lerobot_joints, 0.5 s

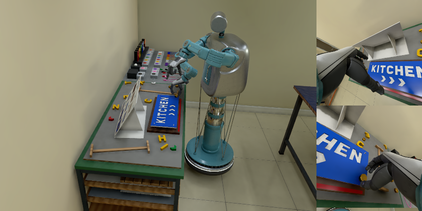R joints 69 -11 -95 90 35 -115 127, 379 82 917, 1 0 -100, 85 -53 0, 38, tips 15 19 124, 24 71 125, 7 72 125. L joints 124 54 -104 131 73 -96 104, 430 247 1136, 0 0 -100, -87 -50 0, 72, tips 16 12 123, 16 -106 124, 7 -43 74. Torso joints 352. Base. Camera 686 1811 1820, -8 -86 -50, -100 8 2
{"right_j1.pos": 69.0, "right_j2.pos": -11.1, "right_j3.pos": -94.6, "right_j4.pos": 89.8, "right_j5.pos": 35.1, "right_j6.pos": -115.0, "right_j7.pos": 126.9, "right_grip.pos": 40, "right_thumb_x.pos": 15.1, "right_thumb_y.pos": 18.5, "right_thumb_z.pos": 124.4, "right_index_x.pos": 23.7, "right_index_y.pos": 71.3, "right_index_z.pos": 125.5, "right_middle_x.pos": 6.6, "right_middle_y.pos": 71.7, "right_middle_z.pos": 125.2, "left_j1.pos": 123.7, "left_j2.pos": 54.2, "left_j3.pos": -104.2, "left_j4.pos": 131.2, "left_j5.pos": 72.7, "left_j6.pos": -95.7, "left_j7.pos": 103.7, "left_grip.pos": 75, "left_thumb_x.pos": 15.6, "left_thumb_y.pos": 12.0, "left_thumb_z.pos": 123.1, "left_index_x.pos": 15.7, "left_index_y.pos": -105.8, "left_index_z.pos": 123.7, "left_middle_x.pos": 6.6, "left_middle_y.pos": -43.3, "left_middle_z.pos": 74.0, "t1.pos": 351.9, "forward.pos": 0.0, "left.pos": 0.0, "turn_left.pos": 0.0}

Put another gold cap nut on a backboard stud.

{"right_j1.pos": 69.5, "right_j2.pos": -11.3, "right_j3.pos": -94.5, "right_j4.pos": 89.4, "right_j5.pos": 36.2, "right_j6.pos": -115.0, "right_j7.pos": 126.7, "right_grip.pos": 43, "right_thumb_x.pos": 15.1, "right_thumb_y.pos": 19.0, "right_thumb_z.pos": 124.4, "right_index_x.pos": 23.7, "right_index_y.pos": 74.6, "right_index_z.pos": 125.1, "right_middle_x.pos": 6.5, "right_middle_y.pos": 75.0, "right_middle_z.pos": 125.2, "left_j1.pos": 123.6, "left_j2.pos": 54.2, "left_j3.pos": -104.2, "left_j4.pos": 131.2, "left_j5.pos": 72.5, "left_j6.pos": -95.6, "left_j7.pos": 103.7, "left_grip.pos": 75, "left_thumb_x.pos": 16.1, "left_thumb_y.pos": 12.7, "left_thumb_z.pos": 123.0, "left_index_x.pos": 15.9, "left_index_y.pos": -105.3, "left_index_z.pos": 123.9, "left_middle_x.pos": 6.1, "left_middle_y.pos": -43.3, "left_middle_z.pos": 76.0, "t1.pos": 352.7, "forward.pos": 0.0, "left.pos": 0.0, "turn_left.pos": 0.0}
